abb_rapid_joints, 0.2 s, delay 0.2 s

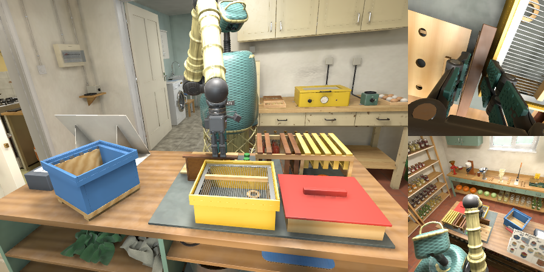R joints 145 -14 8 104 11 -40 103, 721 -51 147, -1 1 -100, 99 -13 -1, 29. Torso joints 608. Base. Camera 1518 -21 497, -94 -10 -34, -8 99 -7
MoveAbsJ [144.6,-13.5,7.6,103.8,11.1,-39.8,102.9], vmax, fine, tool0;
g_MoveTo 29.2;
Set_torso [607.9];
Set_base [0.0,0.0,0.0];

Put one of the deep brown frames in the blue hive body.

MoveAbsJ [143.8,-13.7,7.5,103.9,11.2,-38.8,102.8], vmax, fine, tool0;
